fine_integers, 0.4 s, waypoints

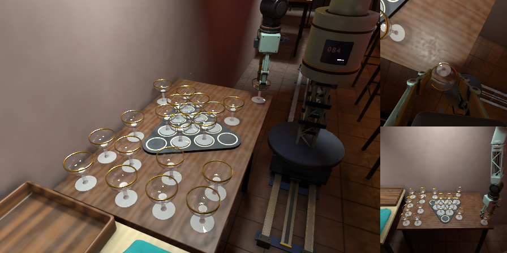R 405 -309 102, 0 0 -100, -97 -25 0, 85. Base. Camera 1615 -165 647, -75 -33 -57, -40 92 0
40538,-30907,10169,-24874,19169,27,8518,0,0,0

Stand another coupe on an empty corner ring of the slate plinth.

40544,-30904,11449,-24965,19066,41,7547,65,3,1
